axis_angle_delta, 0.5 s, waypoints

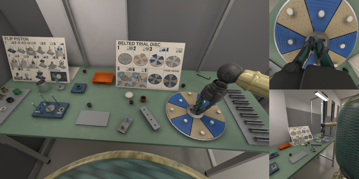R 587 -204 58, -16 16 -97, 69 73 0, 16. Base. Head 17 47. Camera 127 22 611, 66 20 -73, 29 -96 0

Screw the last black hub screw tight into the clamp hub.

position: -0.4 -1.7 0.0; rotation: 0.00 0.00 1.00 62.8
head: -0.1 0.0
